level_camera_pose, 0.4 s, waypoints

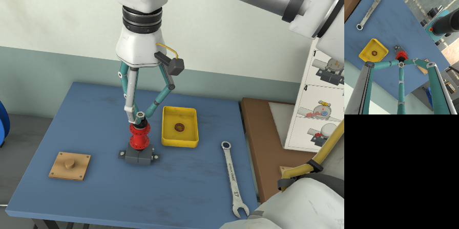R -26 390 374, 0 100 0, -97 0 -25, 18, tips 0 -16 199, 13 7 199, -14 7 200. Camera 554, 8 71 70, 99 -11 0
R494598344500600500403500475018t500500500i500500500m500500500

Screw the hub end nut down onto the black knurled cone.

R494598344500600500474500403024t500497500i502502500m498502500
